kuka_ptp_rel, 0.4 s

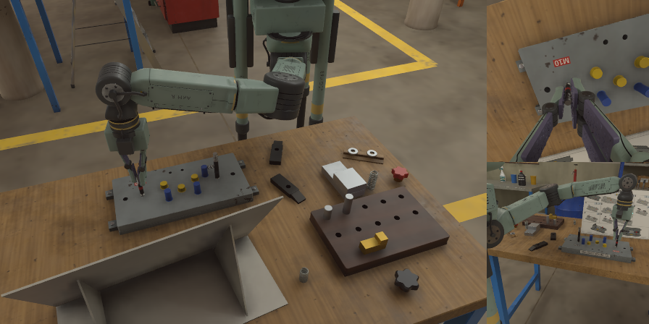R joints 6 104 80 77 78 102 94, 628 -418 91, 0 0 -100, 0 100 0, 8. Torso joints 559. Base. Camera 1359 -198 731, -76 3 -65, 6 100 -2

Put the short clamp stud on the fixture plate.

PTP_REL {A1 -0.51, A2 -1.93, A3 -2.46, A4 0.60, A5 2.07, A6 1.85, A7 48.65}
GRIP(0.0)
